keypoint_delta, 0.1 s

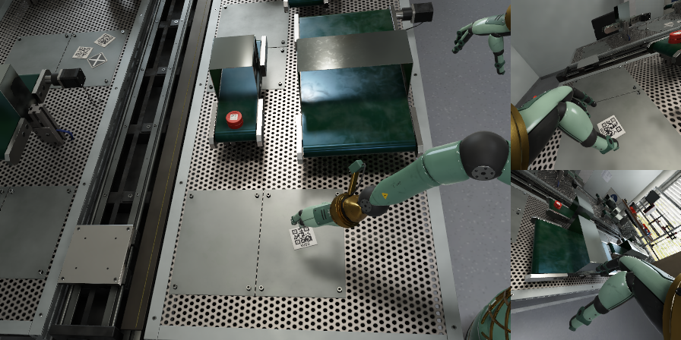R 348 733 769, 0 100 0, -65 0 76, 81, tips 13 -10 103, 18 89 104, 3 90 105. L -7 930 545, -9 90 42, 98 0 21, 45, tips 13 0 104, 13 -79 106, 5 -37 62. Camera 1028, -11 80 59, 99 14 0

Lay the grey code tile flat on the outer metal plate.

R501500500 L514486498506500501497501500t500500500i500500500m500500500
